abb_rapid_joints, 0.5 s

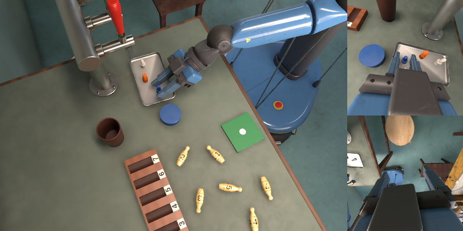R joints 20 49 65 0 -114 -20, 646 -422 1055, 0 0 -100, 0 -100 0, 94. L joints -24 17 62 -28 -28 34, 663 4 826, 80 -12 -59, -16 -99 -1, 30. Torso joints 728. Camera 832 348 1551, -20 -32 -93, -84 54 0
T_ROB_R: MoveAbsJ [20.0,48.9,65.3,0.0,-114.2,-20.1], vmax, fine, tool0;
T_ROB_R: g_MoveTo 94.0;
T_ROB_L: MoveAbsJ [-24.5,16.8,61.9,-27.5,-28.4,33.6], vmax, fine, tool0;
T_ROB_L: g_MoveTo 30.0;
Set_torso [728.4];

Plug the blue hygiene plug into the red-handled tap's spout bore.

T_ROB_L: MoveAbsJ [-24.4,16.8,61.8,-27.5,-28.4,33.5], vmax, fine, tool0;
T_ROB_L: g_MoveTo 1.3;
